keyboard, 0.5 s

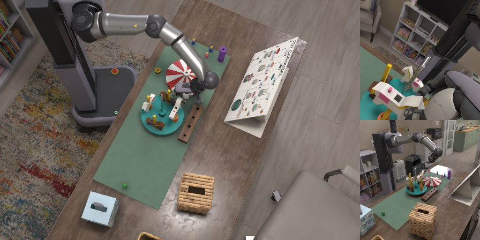R 47 1440 631, -14 95 -28, -89 0 45, 8, tips 13 24 104, 13 52 105, 5 38 53, -8 36 47. Base. Camera 1671, 3 93 35, 100 -4 0

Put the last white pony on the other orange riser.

> f4 x8
